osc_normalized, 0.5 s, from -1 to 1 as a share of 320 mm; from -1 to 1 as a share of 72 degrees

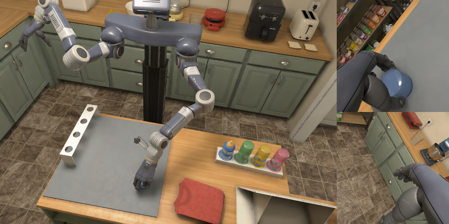R 257 -546 405, 0 0 -100, 58 -82 0, 96, tips 15 -12 123, 21 106 124, 4 106 125, -13 107 122, -28 104 102. L 686 109 37, 0 1 -100, -94 35 0, 54, tips 15 -12 124, 24 -80 126, 6 -81 125, -10 -40 66, -21 -39 59. Base. Camera 1207 254 1113, -68 -7 -73, -17 98 7

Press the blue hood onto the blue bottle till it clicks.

[0.000, -0.002, -0.001, 0.000, 0.000, 0.000, -1.00, 0.000, 0.000, 0.000, 0.000, 0.000, 0.000, 0.000, 0.000, 0.000, 0.000, 0.000, 0.000, 0.000, 0.000, 0.000, -0.058, 0.098, 0.114, 0.000, 0.000, 0.000, 0.30, 0.004, -0.047, -0.008, -0.004, 0.030, -0.004, 0.000, 0.028, -0.006, 0.000, 0.000, -0.013, 0.003, -0.006, -0.013, 0.000, 0.000, 0.000]
